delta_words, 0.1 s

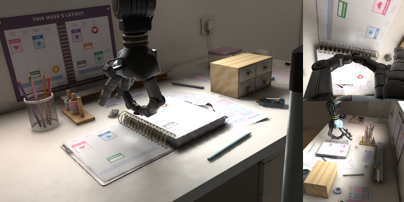R -57 296 701, -5 100 6, -73 -8 68, 0, tips 0 -14 158, 30 117 163, 0 7 160, -30 116 164. Base. Camera 361, -3 36 93, 100 9 0

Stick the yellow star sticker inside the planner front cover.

R right 6 down 19 near 49 ccw 1t500501499i500499501m500499499r500504496
